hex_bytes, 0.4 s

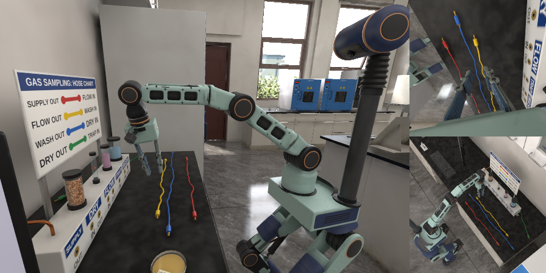R -183 292 654, 14 97 21, -98 17 -12, 32. Base. Camera 456, 0 25 97, 100 -2 0

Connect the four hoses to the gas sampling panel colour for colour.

92994BA2B769B887E2C54800800800
